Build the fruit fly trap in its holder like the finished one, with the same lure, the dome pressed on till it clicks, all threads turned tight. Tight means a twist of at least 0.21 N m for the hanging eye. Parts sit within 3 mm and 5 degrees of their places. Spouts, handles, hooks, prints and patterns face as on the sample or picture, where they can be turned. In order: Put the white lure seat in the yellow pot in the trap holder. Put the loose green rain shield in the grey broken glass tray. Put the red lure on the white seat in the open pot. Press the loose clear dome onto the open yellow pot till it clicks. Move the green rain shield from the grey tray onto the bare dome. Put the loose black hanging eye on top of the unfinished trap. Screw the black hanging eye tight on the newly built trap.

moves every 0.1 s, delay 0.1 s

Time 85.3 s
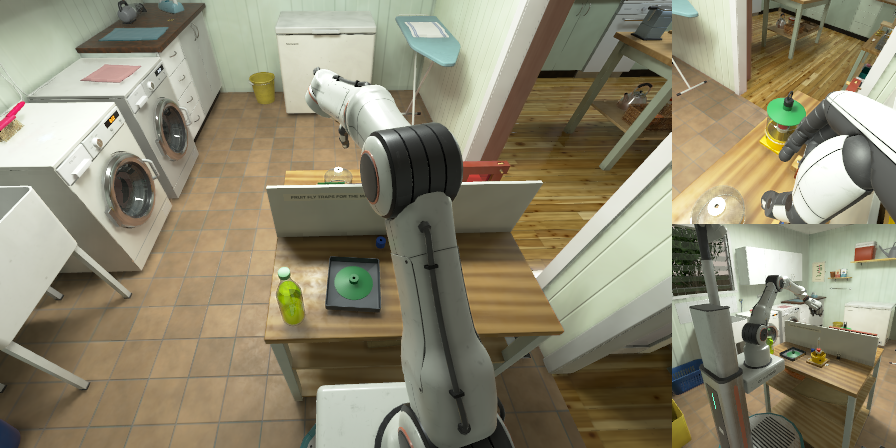C548 R514633462485591539594501534027t521533677i521600678m509562605r486557594l470555584e522558323

R483528528503493500500
R489540519503495500500
R495548508502498501500
R499550502
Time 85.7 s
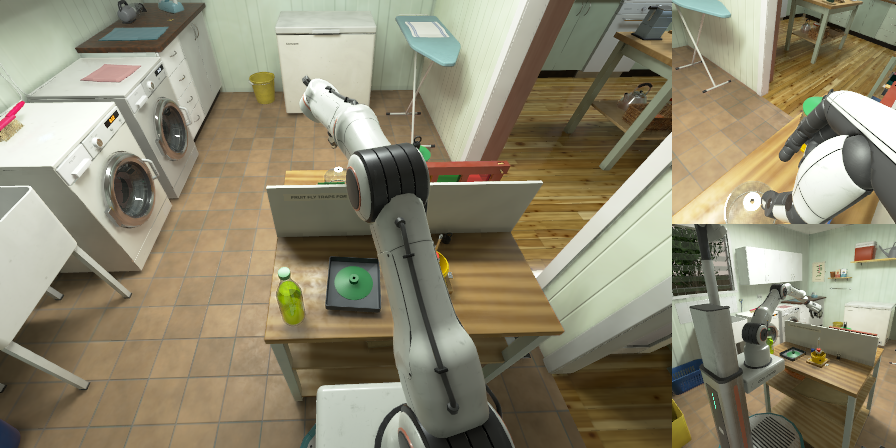C548 R505647475481590539590500544027t521533677i521600678m509562605r486557594l470555584e519573334

R500547502
R499542505
R498529506
R498516504
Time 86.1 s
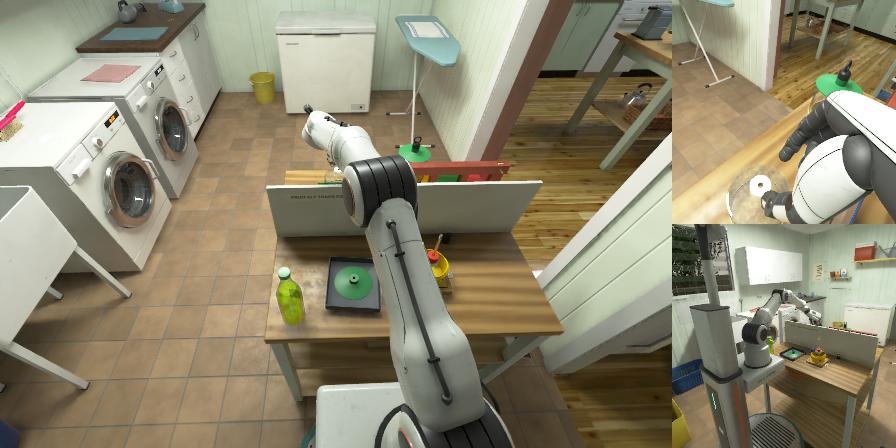C548 R505665477480590540590500544027t521533677i521600678m509562605r486557594l470555584e517580338

R499506502
hold
hold
hold
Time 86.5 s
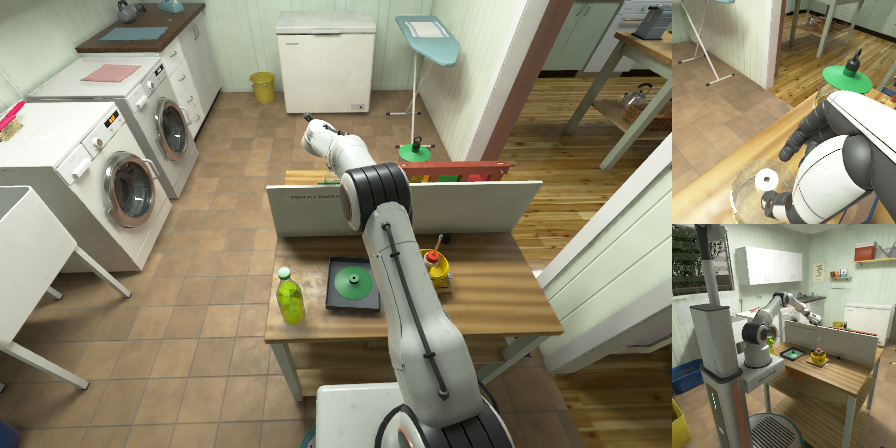C548 R504670479480589540590500544027t521533677i521600678m509562605r486557594l470555584e517584339

hold
hold
hold
R502499499
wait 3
R500504501
